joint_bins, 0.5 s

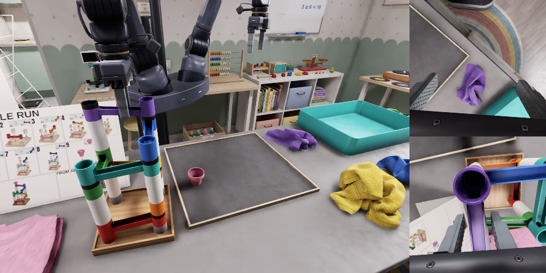R joints 27 20 -17 78 -10 70 93, 363 -550 1096, 0 0 -100, 73 -69 0, 35. L joints -27 25 -4 85 -17 79 28, 431 99 1178, 0 0 -100, 0 100 0, 110. Torso joints 591. Base. Camera 794 -842 1298, -48 72 -50, 83 56 1

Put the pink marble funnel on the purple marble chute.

117 119 130 110 124 158 134 82 128 128 128 128 128 128 128 255 128 128 128 128
